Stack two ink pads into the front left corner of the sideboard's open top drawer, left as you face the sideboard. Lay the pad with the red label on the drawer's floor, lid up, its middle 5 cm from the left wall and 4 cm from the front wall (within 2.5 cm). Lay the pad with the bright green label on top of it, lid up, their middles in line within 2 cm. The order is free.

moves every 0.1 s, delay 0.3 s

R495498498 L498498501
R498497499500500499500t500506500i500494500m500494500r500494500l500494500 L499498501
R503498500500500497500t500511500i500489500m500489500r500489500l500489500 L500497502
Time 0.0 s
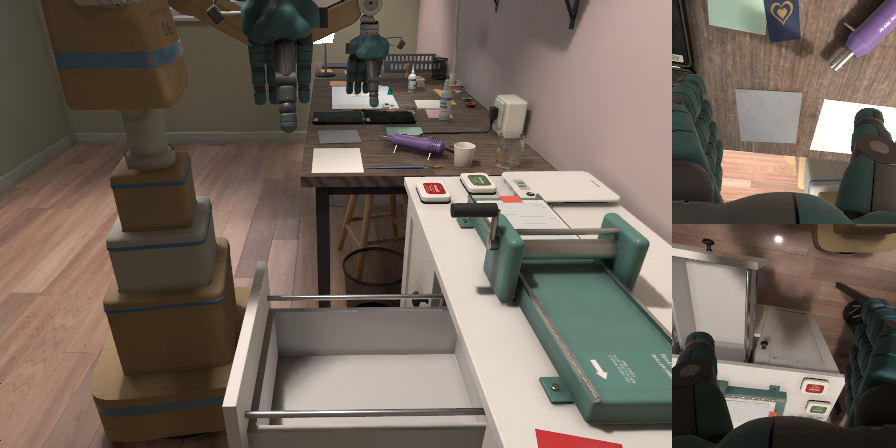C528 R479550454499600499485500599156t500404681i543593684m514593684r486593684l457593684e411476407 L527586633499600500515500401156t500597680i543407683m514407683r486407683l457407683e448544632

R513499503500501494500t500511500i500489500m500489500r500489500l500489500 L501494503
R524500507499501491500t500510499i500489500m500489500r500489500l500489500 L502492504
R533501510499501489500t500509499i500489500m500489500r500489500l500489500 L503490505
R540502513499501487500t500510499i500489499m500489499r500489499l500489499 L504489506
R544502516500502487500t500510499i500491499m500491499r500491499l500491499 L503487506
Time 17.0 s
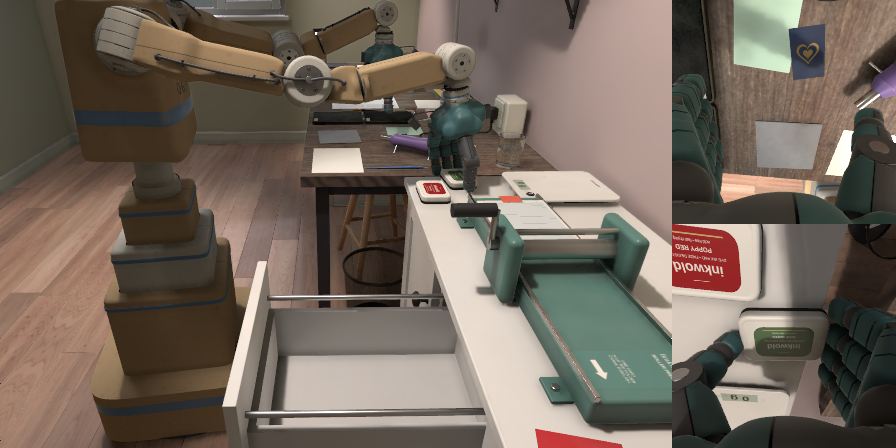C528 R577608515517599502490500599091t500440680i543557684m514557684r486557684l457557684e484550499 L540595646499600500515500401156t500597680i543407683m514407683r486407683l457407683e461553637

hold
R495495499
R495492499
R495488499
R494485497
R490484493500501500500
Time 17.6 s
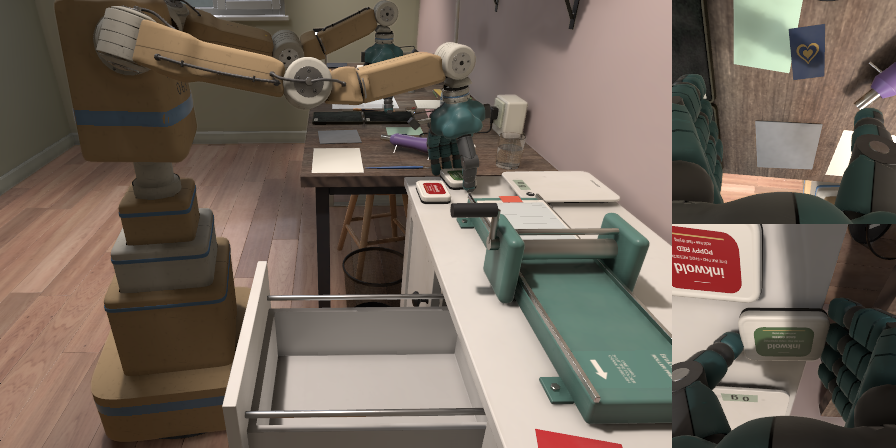C528 R577607514517599502490500599091t500440680i543557684m514557684r486557684l457557684e483550499 L540595646499600500515500401156t500597680i543407683m514407683r486407683l457407683e461553637

R485487487500502500500
R480491480500503500500
R475495475500504500500
R473498473500504500500
R474499473500504501500
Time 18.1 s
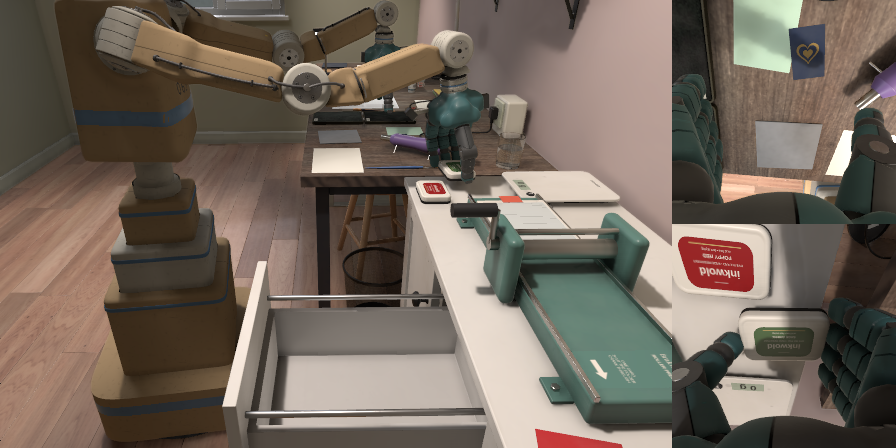C528 R573601511517598501492500600091t500440680i543557684m514557684r486557684l457557684e481558492 L540595646499600500515500401156t500597680i543407683m514407683r486407683l457407683e461552637

R478501478501504501500
R483503483500503501500
R488505488
R493504494
R495503497
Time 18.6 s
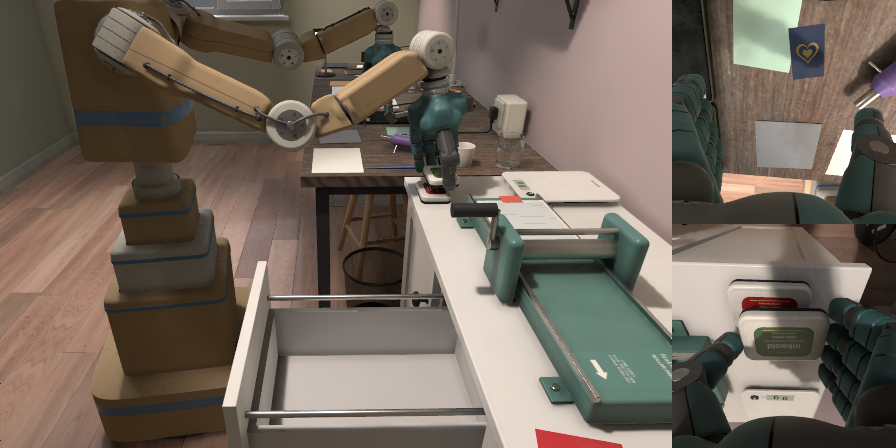C528 R561601498518598500499500600091t500440680i543557684m514557684r486557684l457557684e475571480 L540595646499600500515500401156t500597680i543407683m514407683r486407683l457407683e461552637

R497501498
hold
hold
hold
hold
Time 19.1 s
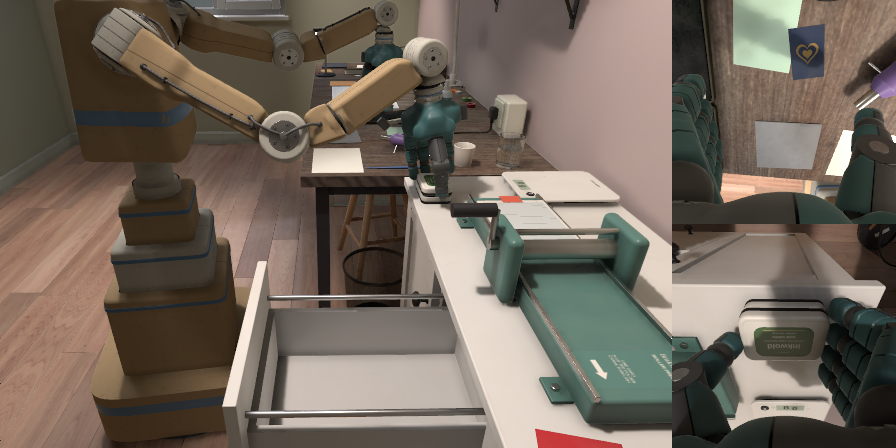C528 R558603495517599500499501600091t500440680i543557684m514557684r486557684l457557684e473573478 L540595646499600500515500401156t500597680i543407683m514407683r486407683l457407683e461552637

hold
R499498501
R499498502
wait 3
Rt500506500i500497500m500496500r500496500l500497500
Rt500499500i500499500m500499500r500499500l500499500
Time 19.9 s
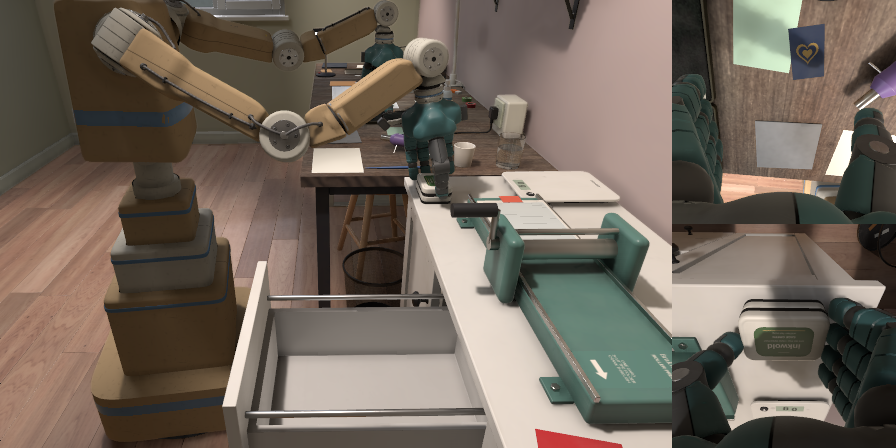C528 R558603496517599500499501600093t500438680i543557684m514557684r486557684l457557684e473573478 L540595646499600500515500401156t500597680i543407683m514407683r486407683l457407683e461552637

Ri500501500m500501500r500501500l500501500
Rt500499500i500502500m500502500r500502500l500502500
Rt500499500i500503500m500503500r500503500l500503500
Rt500498500i500503500m500503500r500503500l500503500
Rt500493500i500506500m500507500r500507500l500506500
Rt500494500m500506500r500506500
Rm500504500r500504500
Rt500498500
R498499500
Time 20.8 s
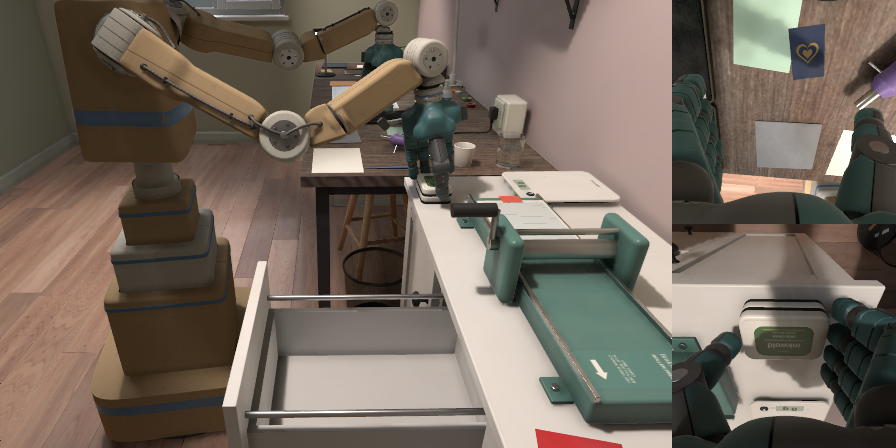C528 R558603496517599500499501600102t500435680i543563684m514563684r486563684l457563684e473573478 L540595646499600500515500401156t500597680i543407683m514407683r486407683l457407683e461552637

R498500500500500501500
R498502500500500504500
R497504500500500507500
R496506501500500508500
R496507501500500508500
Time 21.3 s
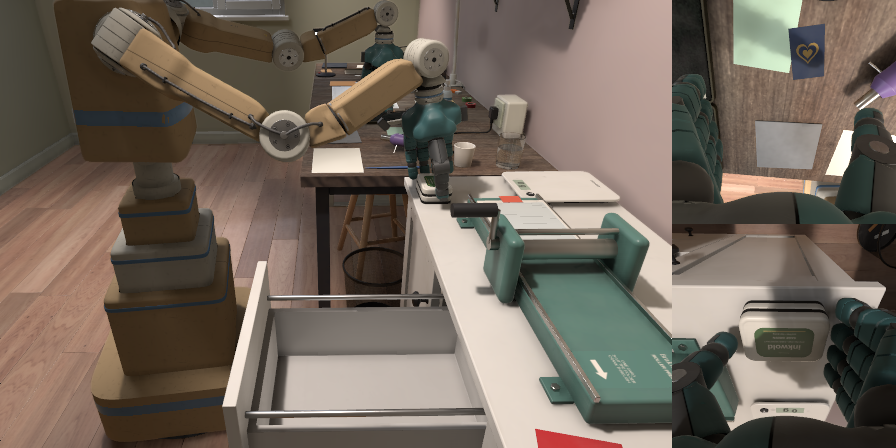C528 R558604496514599500499501600107t500432680i543565684m514565684r486565684l457565684e474572479 L540595646499600500515500401156t500597680i543407683m514407683r486407683l457407683e461552637

R496505500500500506500t500505500i500495500m500495500r500495500l500495500
R497502500500500504500
R497500500500500502500t500505500
R498499500t500505500i500495500m500495500r500495500l500495500
R498499500500500500500t500505500i500495500m500495500r500495500l500495500
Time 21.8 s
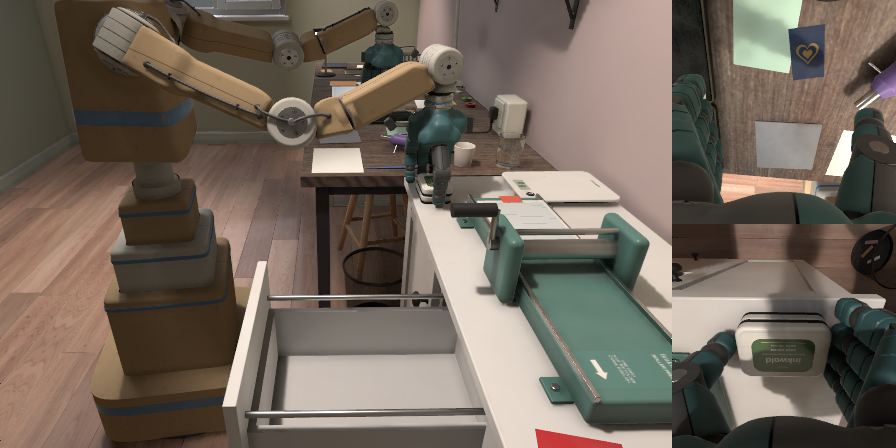C528 R557608496501600500499500600101t500434680i543562684m514562684r486562684l457562684e477566482 L540595646499600500515500401156t500597680i543407683m514407683r486407683l457407683e461553637

Rt500501500i500501500m500501500r500501500l500501500
Rt500508500i500499500m500499500r500499500l500499500
Rt500518499i500494500m500494500r500494500l500494500
Rt500528498i500489500m500489500r500489500l500489500
Rt500524498i500490500l500490500
Rt500522498i500489499m500487499r500487499l500489499
